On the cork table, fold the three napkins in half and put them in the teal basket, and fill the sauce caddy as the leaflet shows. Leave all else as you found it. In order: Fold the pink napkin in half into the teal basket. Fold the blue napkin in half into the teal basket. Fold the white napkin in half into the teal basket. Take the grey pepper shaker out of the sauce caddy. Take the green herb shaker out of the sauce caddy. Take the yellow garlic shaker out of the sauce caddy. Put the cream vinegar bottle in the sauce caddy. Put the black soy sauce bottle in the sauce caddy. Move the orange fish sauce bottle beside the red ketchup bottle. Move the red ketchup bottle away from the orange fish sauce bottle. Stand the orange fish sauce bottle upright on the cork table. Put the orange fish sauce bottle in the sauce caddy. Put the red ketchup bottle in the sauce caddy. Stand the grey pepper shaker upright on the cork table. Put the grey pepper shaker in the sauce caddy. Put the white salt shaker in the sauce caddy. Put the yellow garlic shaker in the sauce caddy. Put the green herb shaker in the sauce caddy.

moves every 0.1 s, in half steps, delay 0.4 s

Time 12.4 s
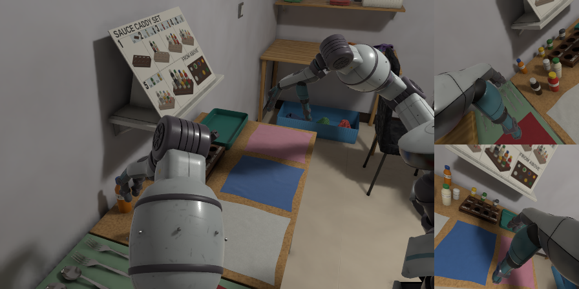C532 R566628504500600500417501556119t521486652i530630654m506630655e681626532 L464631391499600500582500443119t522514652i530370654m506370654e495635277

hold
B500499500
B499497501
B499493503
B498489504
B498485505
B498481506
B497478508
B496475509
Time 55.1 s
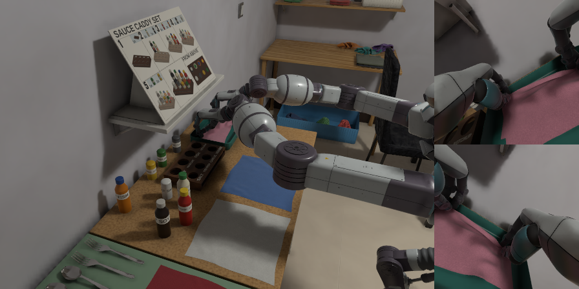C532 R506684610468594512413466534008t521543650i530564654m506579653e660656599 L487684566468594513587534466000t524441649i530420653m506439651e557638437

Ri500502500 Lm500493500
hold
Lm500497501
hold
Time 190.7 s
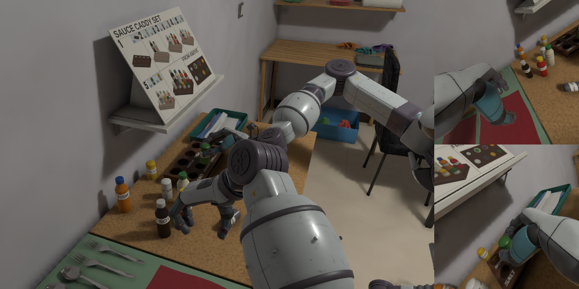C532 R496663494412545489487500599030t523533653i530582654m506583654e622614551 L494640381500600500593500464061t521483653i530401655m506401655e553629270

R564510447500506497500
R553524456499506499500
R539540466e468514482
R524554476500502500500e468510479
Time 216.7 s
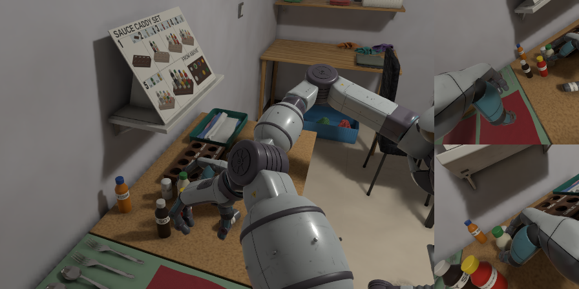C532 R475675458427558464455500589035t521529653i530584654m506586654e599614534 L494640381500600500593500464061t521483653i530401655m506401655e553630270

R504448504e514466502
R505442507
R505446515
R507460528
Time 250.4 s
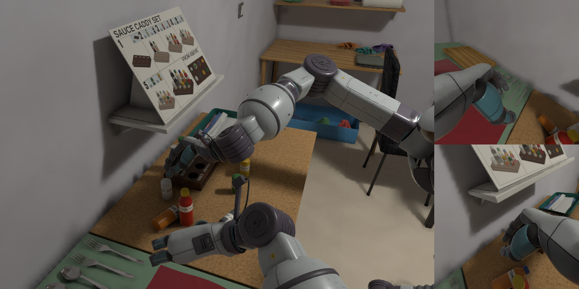C532 R468651453431571485479500598024t521536653i529580655m506580654e587598513 L478648379466570562588500548061t521483654i530402655m506402654e567641256

R548502519496492507500t500489500i500511500m500511500
R546504518496492507500
R545506513498490509500
R538510505498490509500
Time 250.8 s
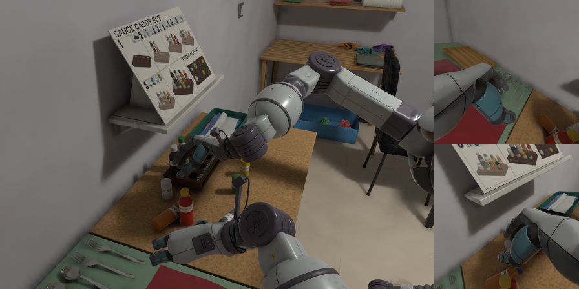C532 R477651456428566481474500597052t521522653i529594655m506594654e594599523 L478648379466570562588500548061t521483654i530402655m506402654e567641256

R534514496497492506500e521506522
R530518484497494506500
R527522473497494506500
R521526468497494506500
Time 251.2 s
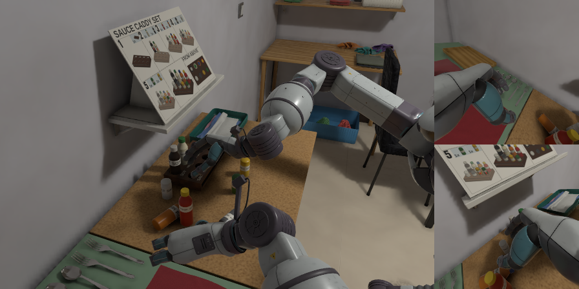C532 R486653458425561475468500595063t521517653i529600655m506600654e602601532 L478648379466570562588500548061t521483654i530402655m506402654e567641256

R520528466497492506500
R519528464497492506500
R518528465497494506500
R508530467497496506500
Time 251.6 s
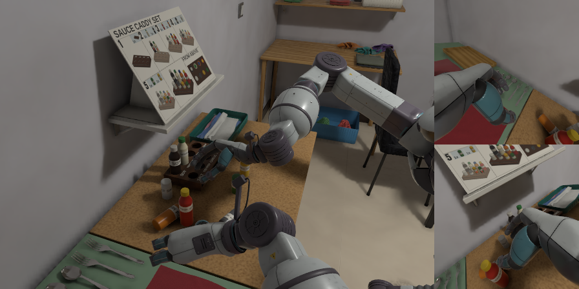C532 R490656453424558471465500594063t521516653i529600655m506600654e602603534 L478648379466570562588500548061t521483654i530402655m506402654e567641256

R494534473499496504500e480516487
R485534481497498503500
R481532488
R484526494
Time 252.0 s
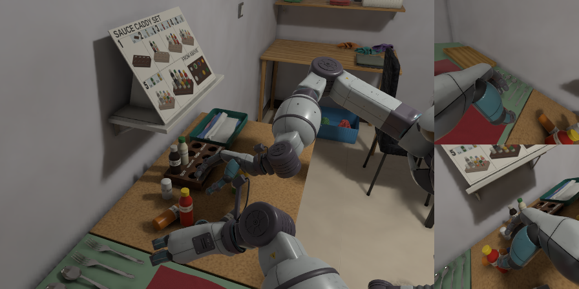C532 R493663445423554467461500592063t521516653i529600655m506600654e599608533 L478648379466570562588500548061t521483654i530402655m506402654e567641256

R490516496
R496506499
hold
hold
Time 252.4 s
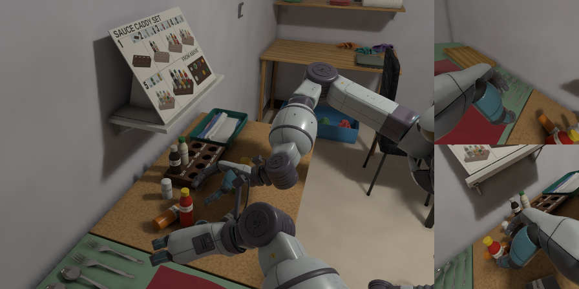C532 R490669443423553466460500592063t521516653i529600655m506600654e595612530 L478648379466570562588500548061t521483654i530402655m506402654e567641256

R500500500
hold
R497502500
R494502497
R488506495
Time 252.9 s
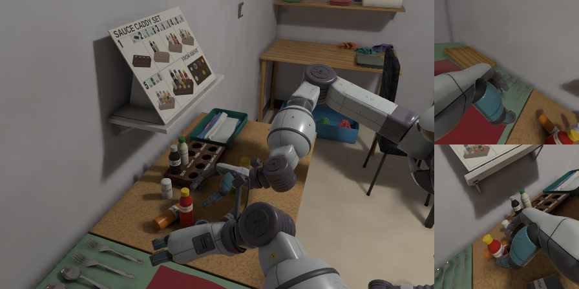C532 R490669443423553466460500592063t521516653i529600655m506600654e595612530 L478648379466570562588500548061t521483654i530402655m506402654e567641256

R484508491
R478510488
R474510487
R473512489
R473514489500500503500
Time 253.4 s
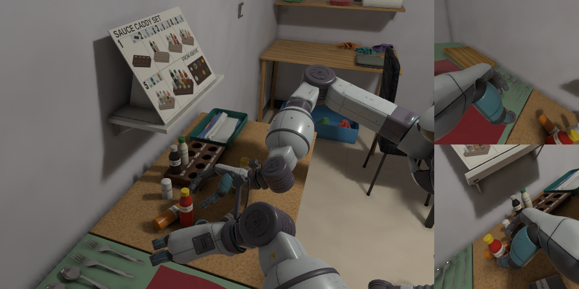C532 R487671442423553466460500592063t521516653i529600655m506600654e593613528 L478648379466570562588500548061t521483654i530402655m506402654e567641256

R475512488
R478510491
R484506494500500500500
R491506495
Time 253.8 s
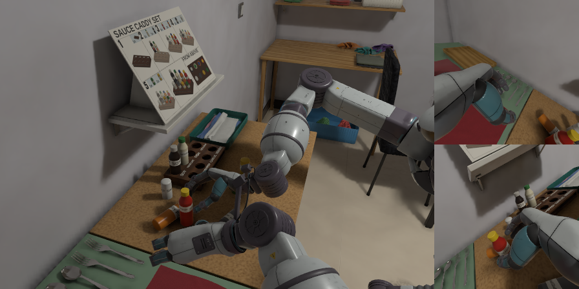C532 R481673439422553466460500592063t521516653i529600655m506600654e590616525 L478648379466570562588500548061t521483654i530402655m506402654e567641256

R496502499
hold
R500500500
hold
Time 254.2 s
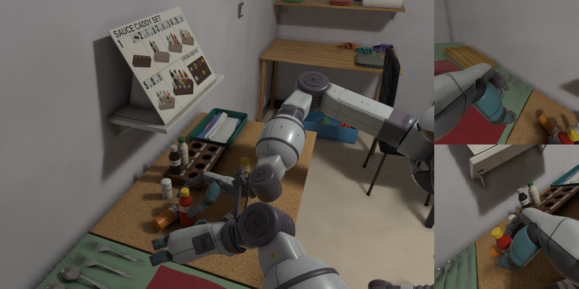C532 R478674438422553466460500592063t521516653i529600655m506600654e588617522 L478648379466570562588500548061t521483654i530402655m506402654e567641256

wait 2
Rt500505500i500497500m500497500
Rt500508500i500495500m500495500
hold
Rt500505500i500495500m500495500
Rt500504500i500495500m500495500
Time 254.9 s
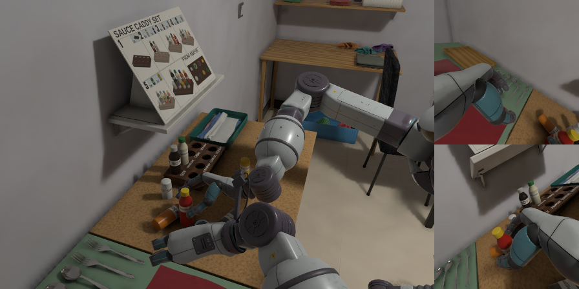C532 R478674438422553466460500592062t521517653i529599655m506599654e587617522 L478648379466570562588500548061t521483654i530402655m506402654e567641256

Ri500495500m500495500
Rt500504500i500495500m500495500
Rt500504500i500495500m500495500
Rt500504500i500495500m500495500
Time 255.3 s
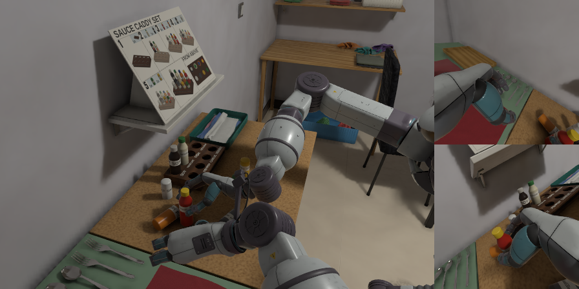C532 R478675438422553466460500592047t521525653i529593655m506593654e587617522 L478648379466570562588500548061t521483654i530402655m506402654e567641256

Rt500505500i500495500m499500500
Rt500503499i500498499m500499499
Rt501511497i500494498m500497498
Rt501519495i500489497m500493498
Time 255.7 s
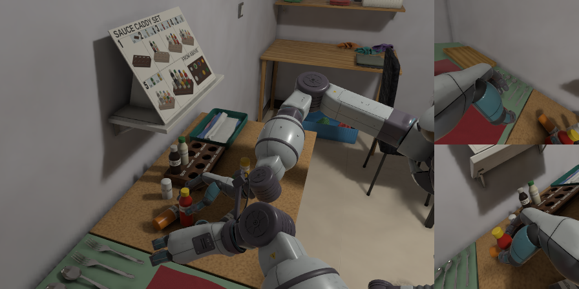C532 R478674438422553466460500592038t522529654i529586655m506588655e587617522 L478648379466570562588500548061t521483654i530402655m506402654e567641256

Rt502521495i500487497
Rm500493498
Ri500487497
Rt501515497i500490498m501494499
Rt501513497i500491498m500495499
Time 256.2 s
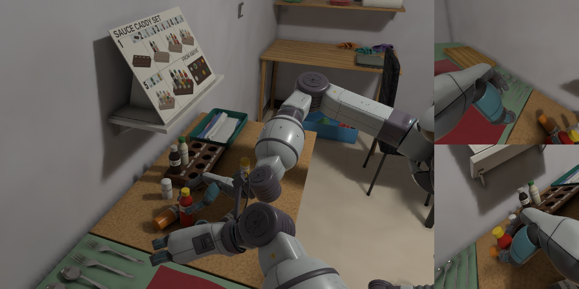C532 R478675438422553466460500592035t522531653i530585654m506587654e587617522 L478648379466570562588500548061t521483654i530402655m506402654e567641256

hold
Rm500495499
hold
hold
R500498500
R500496500
R501492499e501488499
R501490499
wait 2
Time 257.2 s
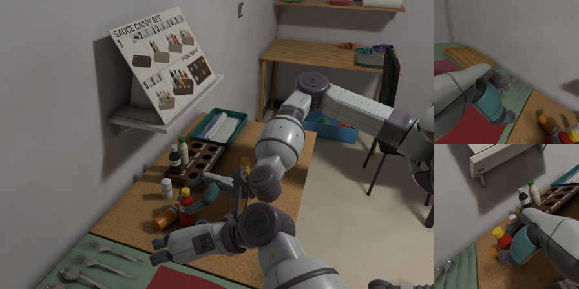C532 R478674438422553466460500592035t522530653i530585654m506587654e587617522 L478648379466570562588500548061t521483654i530402655m506402654e567641256

hold
Rt501516496i500490498m500494498
Rt501518496i500489498
Rt501520495i500487497m500493498
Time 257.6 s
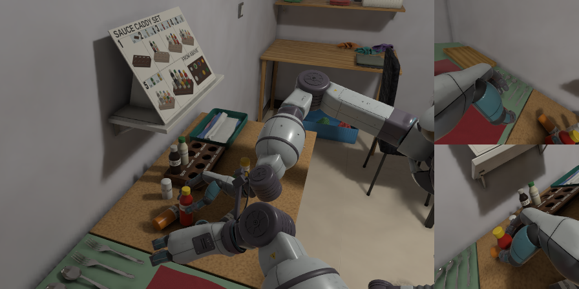C532 R478673438422553466460500592035t522530653i530585654m506587654e587616522 L478648379466570562588500548061t521483654i530402655m506402654e567641256

hold
hold
R500494500t502520495
R500486500
R501474499
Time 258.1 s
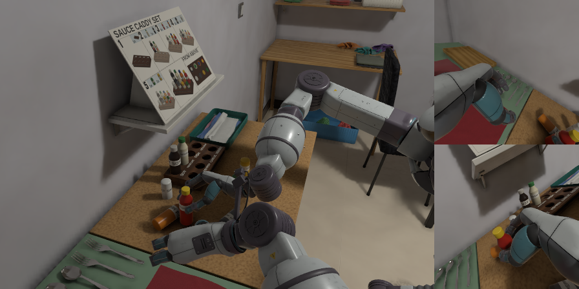C532 R478673438422553466460500592035t521531653i530585654m506587654e588616522 L478648379466570562588500548061t521483654i530402655m506402654e567641256

R501464499
R501454499
R500452500
R492454500e505468494
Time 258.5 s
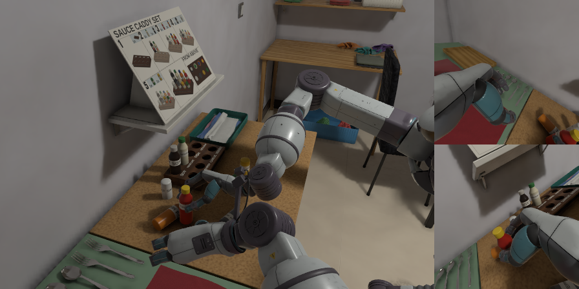C532 R478671438422553466460500592035t521531653i530585654m506587654e588614522 L478648379466570562588500548061t521483654i530402655m506402654e567641256

R482464499500502500500e498474487
R469478496500504500500
R459490495500506500500
R450498495500508500500
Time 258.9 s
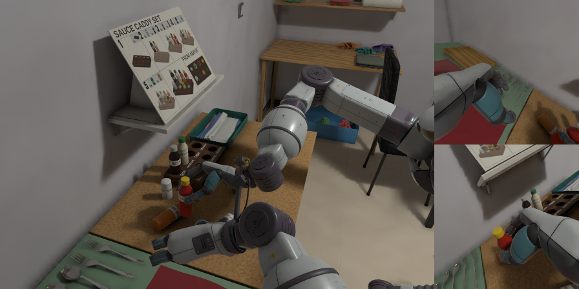C532 R477660438422552466460500592035t521531653i530585654m506587654e589609522 L478648379466570562588500548061t521483654i530402655m506402654e567641256

R447498495500508500500
R449498497500508500500
R449500497500508500500
R450500495500508500500
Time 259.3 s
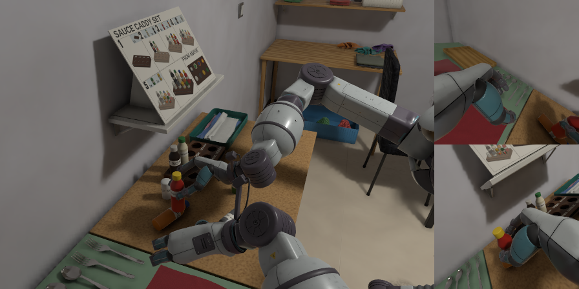C532 R470658437421553469464500593035t521531653i530585654m506587654e586608517 L478648379466570562588500548061t521483654i530402655m506402654e567641256

R447500495500508500500
R447498495501508501500
R449498497501508501500e474502457
R450500495500508500500
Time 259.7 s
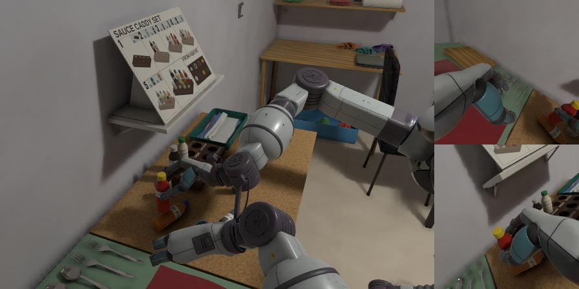C532 R458658436419553474469500595035t521531653i530585654m506587654e580610510 L478648379466570562588500548061t521483654i530402655m506402654e567641256

R449500494500508500500
R450500495500508500500
R455506497500508500500
R462516498
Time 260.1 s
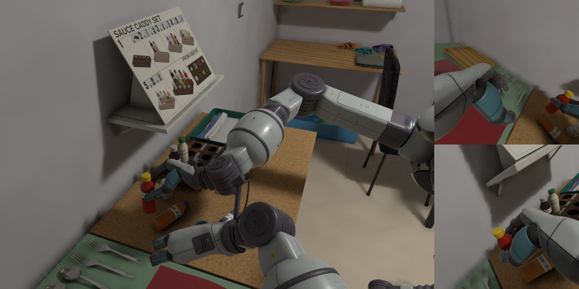C532 R448659436418553478474500597035t521531653i530585654m506587654e575612501 L478648379466570562588500548061t521483654i530402655m506402654e567641256

R469526499500504503500
R479538500
R487546499
R490546499500500500500
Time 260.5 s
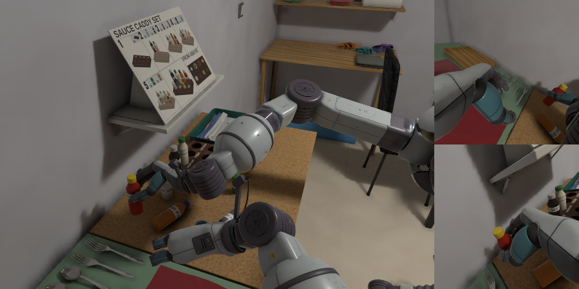C532 R438660435418554482478500598035t521531653i530585654m506587654e571615492 L478648379466570562588500548061t521483654i530402655m506402654e567641256

R492538500
R494530500t503520496i499487497m501492498
R497518500
hold
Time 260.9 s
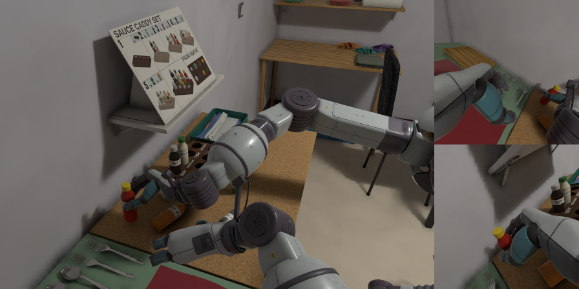C532 R434668435417553483479500598035t521531653i530585654m506587654e568621489 L478648379466570562588500548061t521483654i530402655m506402654e567641256

hold
hold
hold
R500500500
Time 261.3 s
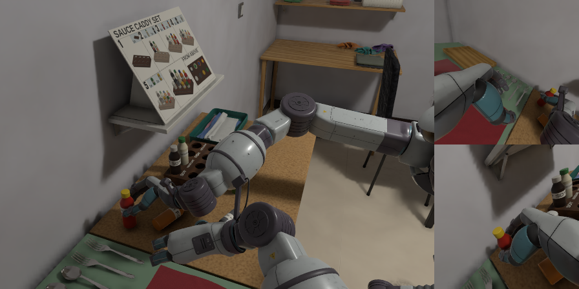C532 R433673435417553483480500598035t522531653i530585654m506587654e568624489 L478648379466570562588500548061t521483654i530402655m506402654e567641256

R500502500
R500506500
R500506500
R500506500
R500506500
R501508499
R501510499
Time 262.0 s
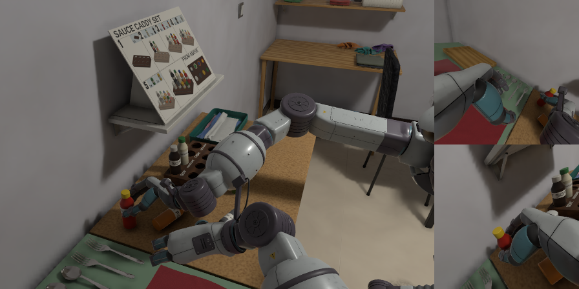C532 R433674435417553483480500598035t522531653i530585654m506587654e568624488 L478648379466570562588500548061t521483654i530402655m506402654e567641256

R500498500
hold
hold
hold
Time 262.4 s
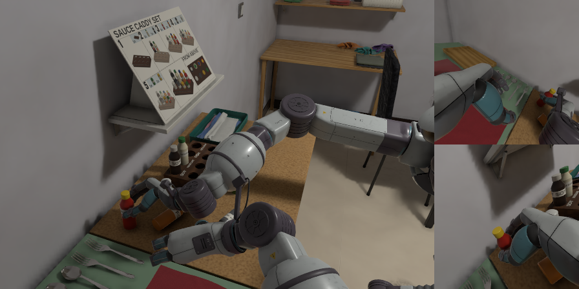C532 R433674435417553483480500598035t523531653i530585654m506586654e567625488 L478648379466570562588500548061t521483654i530402655m506402654e567641256

hold
hold
R500500500t500510498i500493499m500496499
Rt499500500i500499500m500499500
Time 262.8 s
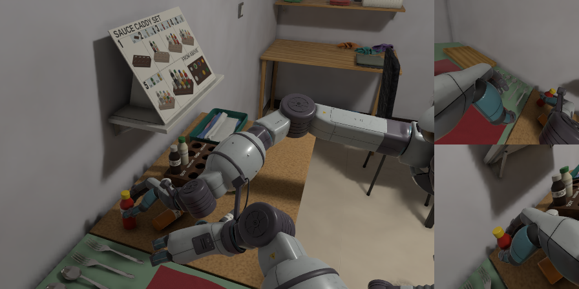C532 R433674435417553483480500598035t523531653i530585654m506586654e567624488 L478648379466570562588500548061t521483654i530402655m506402654e567641256

Rt500499500i500501500m500501500
hold
Rt501500500i500501500m500502500
Ri500501500
Rt500495500i500505500m500505500
Rt499491500i500510500m500508500
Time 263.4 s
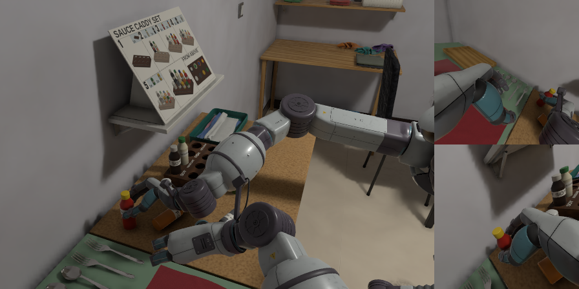C532 R433674435417553483480500598039t522528654i530587655m506588655e567624488 L478648379466570562588500548061t521483654i530402655m506402654e567641256

Rt499489499i500511500m500510500
Rm500508500
Rm500504500
hold
hold
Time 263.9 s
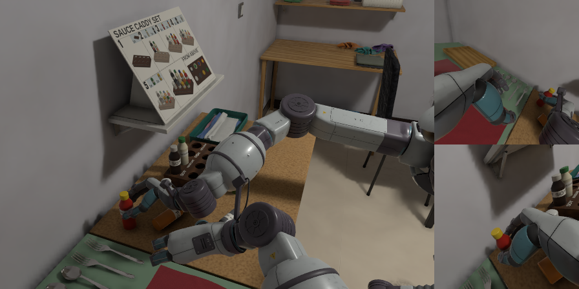C532 R433674435417553483480500598055t522520654i530596655m506596655e567624488 L478648379466570562588500548061t521483654i530402655m506402654e567641256

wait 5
R510498501 Li500499500m500499500
R519494503
R536488508
R549482512
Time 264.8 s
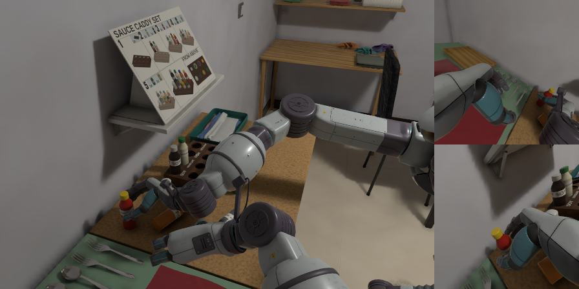C532 R433674435417553483480500598063t522517653i530599655m506600655e567624488 L478648379466570562588500548061t521483654i530402655m506402654e567641256

R563474514500498500500 L500500500497502500500
R570468515501496499500 L499500499494504500500
R573466518501494499500 L499500499493506502500
R572466519500494500500 L499498499492506500500
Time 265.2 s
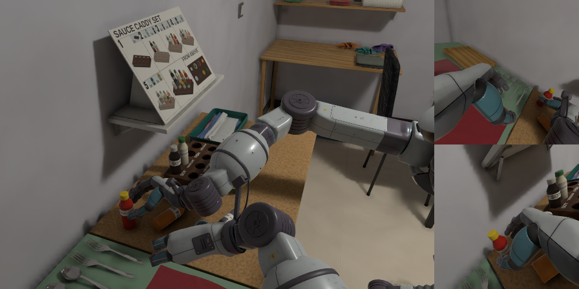C532 R442671437417553483480500598063t522516653i530599655m506600655e570622494 L478648379466570562588500548061t521483653i530401655m505401654e567641256

R571470526499494499500 L496500502489508501500
R567476536499492499500e547470567 L493500507485512502500
R562480548500492500500 L492502515482516502500
R561486555501492499500 L492502520479518502500
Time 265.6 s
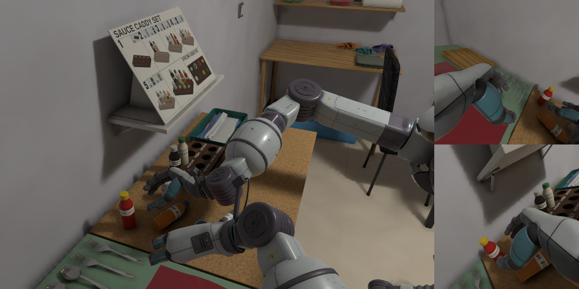C532 R457665440417553480476499597063t522516653i530599655m506600655e577615506 L478648378468574560590503544061t521483653i530401655m505401654e567641256

R560486559501492499500 L490502523478520504500
R557488560499490499500 L488502522478520504500
R557488560499490499500e570488569 L491504522476520503500
R557486560500492500500e571488564 L491504522476518503500
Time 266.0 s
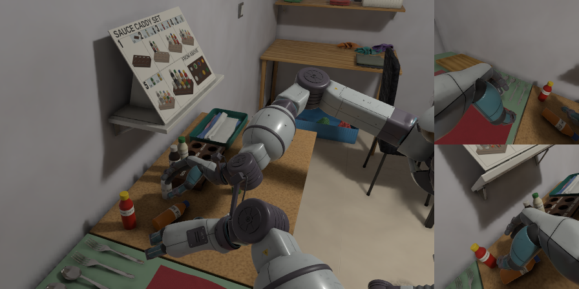C532 R468661448419553476472499596063t522516653i530599655m506600655e587611520 L477648381473580554594509534061t521483653i530401655m505401654e564641259

R555486558500492500500e572490560 L491502524479518502500
R551492557500492500500 L489502527479518502500
R545494554501492499500 L489508533476520503500
R538494551 L488510537476520503500
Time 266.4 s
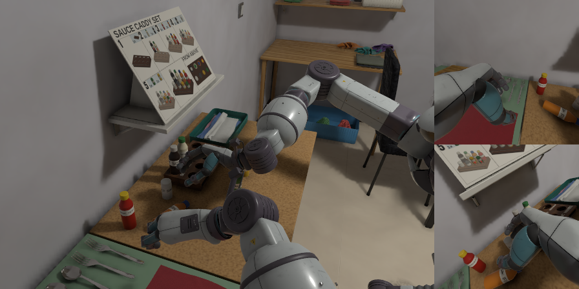C532 R480658460420553471466500594063t522516653i530599655m506600655e601609535 L475650385478587543597516519061t521483653i530401655m505401654e558641264

R531496547500496500500 L488510543476520503500
R526498543500496500500e553502531 L488510546478520504500e464488546
R525500544499496499500e551500530 L488512549478520504500e463490547
R523500543499496499500e549500526 L490512550478520504500
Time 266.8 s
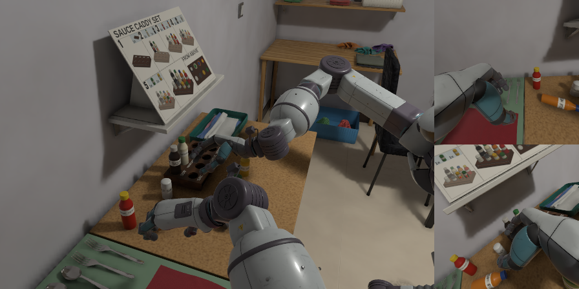C532 R491657472422553467461499592063t522516653i530599655m506600655e615609546 L472651391482594530598519500061t521483653i530401655m505401654e551641271

R520500543 L488514552476518503500
R519500542500498500500 L488512552475518504500
R520500543500496500500 L488512552476520503500
R522500541 L488514552478520504500
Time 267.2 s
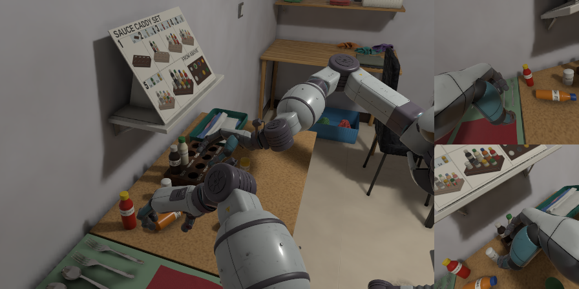C532 R495657479423553465459500591063t522516653i530599655m506600655e626609552 L470654400483597518597520485061t521483653i530401655m505401654e544640281

R522500541500496500500 L488512552478520504500e472486555
R519500539 L488514552478520504500e473484557
R517500535500498500500 L491518554476520503500
R516502528500498500500 L494526557476520503500
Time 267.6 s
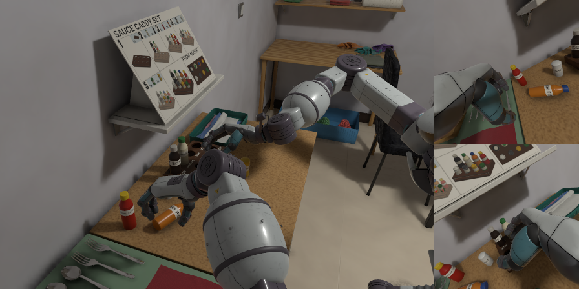C532 R500657489424553463457500590063t522516653i530599655m506600655e635612557 L468657411482598502593518467061t521483653i530401655m505401654e536639292

R509500519 L496530558478520504500
R505500513 L499534561478520504500
R503500506 L500538562478520504500e478494566
R502500504 L500538562478520504500
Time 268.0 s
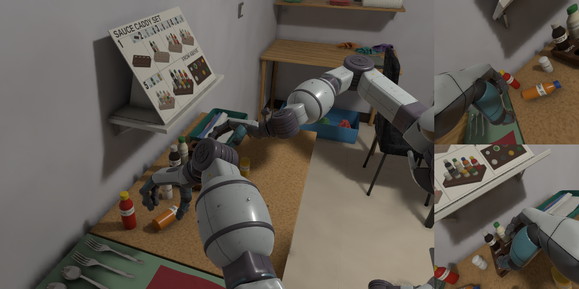C532 R503657495424553462455500590063t522516653i530599655m506600655e643613560 L466660420480597489587513453061t521483653i530401655m505401654e531636304

R502500504 L501534558479518502500
L501530550482514502500
L500522535487510502500
R500500500 L501516523493508502500
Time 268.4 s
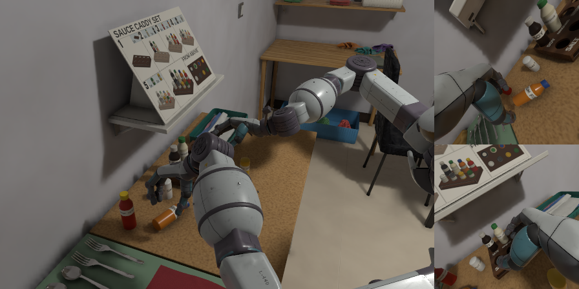C532 R504657497424553462455500589063t522516653i530599655m506600655e645614561 L465668433475593475578505438061t521483653i530401655m505401654e526636318

hold
L499502501499502501500
hold
hold
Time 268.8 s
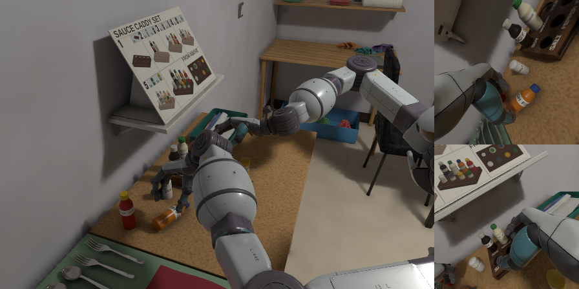C532 R504657497424553462455500589063t522516653i530599655m506600655e646614561 L465672440472591469574500433061t521483653i530401655m505401654e524636327

L500502500
L500508500
L499516499
L494524497
L493530496e501508496
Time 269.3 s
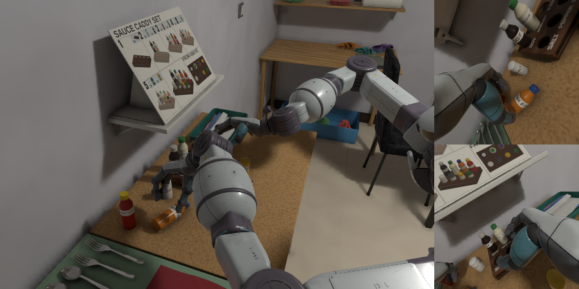C532 R504657497424553462455500589063t522516653i530599655m506600655e646614561 L465672440471591469574500432061t521483653i530401655m505401654e524636327

L494534497e501510496
L496534496e501512496
L496532496
L496520499
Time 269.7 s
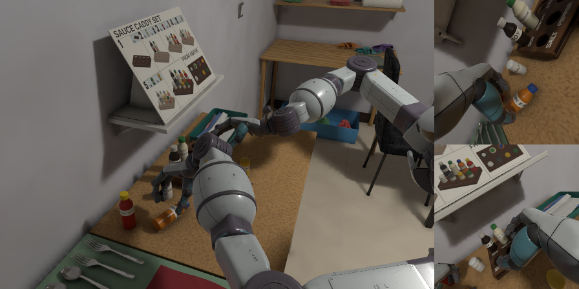C532 R504657497424553462455500589063t522516653i530599655m506600655e646614561 L464677440471591469574500432061t521483653i530401655m505401654e524638327

L497512500
hold
hold
hold
